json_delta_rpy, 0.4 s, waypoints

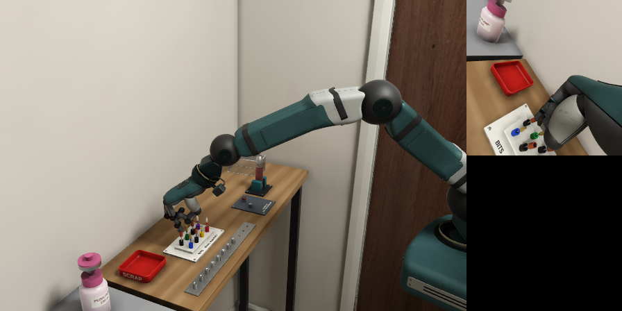R 601 445 65, 1 1 -100, 79 62 1, 0, tips 22 44 80, 18 46 124, 6 43 74. Camera -141 1071 661, 62 -69 -39, -74 -67 0

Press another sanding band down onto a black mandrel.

{"arm": {"position": {"x": -1.5, "y": -1.3, "z": -8.0}, "rotation": {"roll": -0.5, "pitch": 0.6, "yaw": 0.1}, "thumb": {"thumb_x": -0.1, "thumb_y": 0.0, "thumb_z": 0.0}, "index": {"index_x": 0.0, "index_y": 0.9, "index_z": 0.4}, "middle": {"middle_x": 0.2, "middle_y": 0.6, "middle_z": -0.2}}}
